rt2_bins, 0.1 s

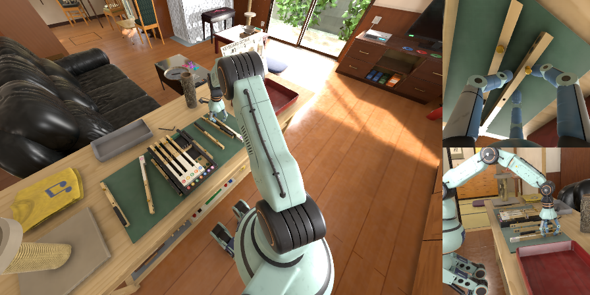R 521 -286 32, 2 0 -100, 0 -100 0, 39, tips 0 -15 146, 30 17 147, -29 17 147. Base. Camera 28 159 673, 41 -40 -82, -70 -71 0

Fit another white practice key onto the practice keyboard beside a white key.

0 128 128 128 128 128 128 199 128 134 128 122 125 127 133 125 127 128 128 128
